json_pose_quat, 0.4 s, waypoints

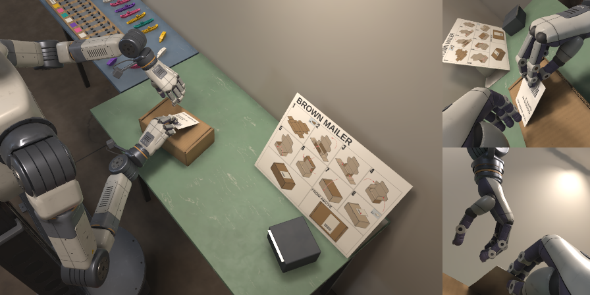R 475 -41 910, 90 13 -42, 42 2 91, 0, tips 15 43 124, 24 53 126, 6 55 124, -10 43 56, -22 42 51. L 525 44 925, 17 3 -99, -19 98 -1, 40, tips 15 -20 125, 21 -74 125, 4 -74 125, -12 -75 122, -27 -77 109. Base. Camera 59 -784 1927, 38 45 -81, 76 -65 0
{"right": {"position": [0.475, -0.041, 0.910], "rotation": [0.341, 0.565, 0.626, 0.415], "gripper": 0.000, "thumb": [0.015, 0.043, 0.124], "index": [0.024, 0.053, 0.126], "middle": [0.006, 0.055, 0.124], "ring": [-0.010, 0.043, 0.056], "little": [-0.022, 0.042, 0.051]}, "left": {"position": [0.525, 0.044, 0.925], "rotation": [0.086, -0.097, 0.992, 0.005], "gripper": 0.040, "thumb": [0.015, -0.020, 0.125], "index": [0.021, -0.074, 0.125], "middle": [0.004, -0.074, 0.125], "ring": [-0.012, -0.075, 0.122], "little": [-0.027, -0.077, 0.109]}, "base": [0.000, 0.000, 0.000]}

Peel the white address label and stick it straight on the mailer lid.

{"right": {"position": [0.469, -0.043, 0.887], "thumb": [0.018, 0.057, 0.119], "index": [0.021, 0.043, 0.122], "middle": [0.006, 0.047, 0.120], "ring": [-0.010, 0.043, 0.055], "little": [-0.021, 0.041, 0.051]}, "left": {"position": [0.536, -0.027, 0.895], "rotation": [0.087, -0.097, 0.991, 0.005], "thumb": [0.015, -0.019, 0.125], "index": [0.021, -0.074, 0.126]}}
